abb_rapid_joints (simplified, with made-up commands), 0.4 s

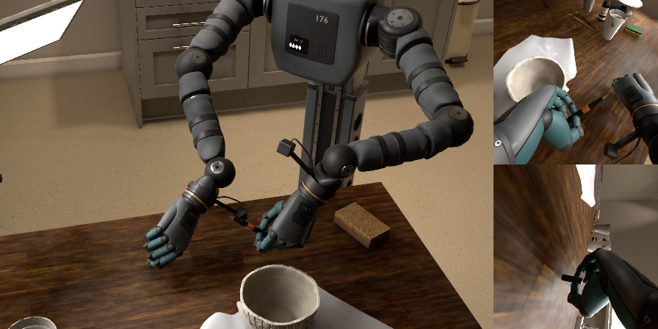R joints 76 2 -114 51 -156 57 -138, 642 -80 24, 38 -67 -64, 87 50 0, 0, tips 18 35 106, 19 56 107, 6 44 67, -10 40 60, -21 39 54. L joints 66 47 -72 88 76 -53 72, 539 113 97, -11 -67 -73, -90 -24 36, 0, tips 18 -37 105, 19 -56 107, 6 -44 65, -9 -40 59, -20 -38 54. Torso joints 674. Camera 1464 578 1012, -71 -38 -59, -50 87 4
T_ROB_R: MoveAbsJ [75.8,1.9,-114.1,51.0,-155.7,57.5,-137.6], v10, fine, tool0;
T_ROB_R: g_MoveTo 0.1;
T_ROB_R: Set_thumb [17.6,34.7,105.6];
T_ROB_R: Set_index [18.6,56.1,107.3];
T_ROB_R: Set_middle [6.2,43.6,67.1];
T_ROB_R: Set_ring [-9.5,39.8,59.8];
T_ROB_R: Set_little [-21.0,39.3,54.2];
T_ROB_L: MoveAbsJ [65.9,47.0,-71.8,87.5,75.7,-52.6,71.8], v10, fine, tool0;
T_ROB_L: g_MoveTo 0.0;
T_ROB_L: Set_thumb [17.9,-37.1,104.7];
T_ROB_L: Set_index [18.7,-55.9,107.0];
T_ROB_L: Set_middle [6.3,-43.7,65.4];
T_ROB_L: Set_ring [-9.5,-39.6,58.8];
T_ROB_L: Set_little [-20.3,-38.3,54.1];
Set_torso [674.5];

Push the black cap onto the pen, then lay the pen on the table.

T_ROB_R: MoveAbsJ [82.0,6.6,-110.8,61.0,-150.2,59.8,-140.0], v150, fine, tool0;
T_ROB_R: g_MoveTo 0.0;
T_ROB_R: Set_thumb [19.6,50.9,97.6];
T_ROB_R: Set_index [21.7,40.5,99.0];
T_ROB_R: Set_middle [6.3,44.6,63.2];
T_ROB_R: Set_ring [-10.0,41.2,57.1];
T_ROB_R: Set_little [-21.0,40.4,51.9];
T_ROB_L: MoveAbsJ [65.9,47.0,-71.8,87.6,75.7,-52.6,71.9], v10, fine, tool0;
T_ROB_L: g_MoveTo 0.6;
T_ROB_L: Set_thumb [19.5,-49.5,97.9];
T_ROB_L: Set_index [21.6,-42.9,98.9];
T_ROB_L: Set_middle [6.2,-43.7,65.9];
T_ROB_L: Set_ring [-9.7,-39.8,58.2];
T_ROB_L: Set_little [-19.6,-38.2,54.5];
